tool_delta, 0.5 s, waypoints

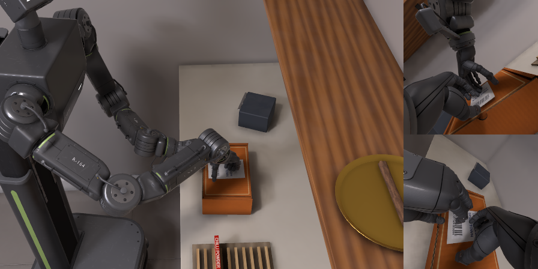R 53 1132 962, -9 99 -14, 57 16 80, 62, tips 12 2 104, 18 77 105, 3 76 105, -10 77 102, -23 78 91. L 8 1124 989, 59 81 -2, -81 59 -6, 20, tips 13 -23 104, 17 -55 105, 3 -56 105, -11 -56 102, -23 -57 92. Base. Camera 1230, 0 71 71, 100 1 0

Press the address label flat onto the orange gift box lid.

R500500503501500500502t500500500i500500500m500505500r500500500l501499500 L506506501500500500519t500511500i500488500m500489500r500490500l500490500
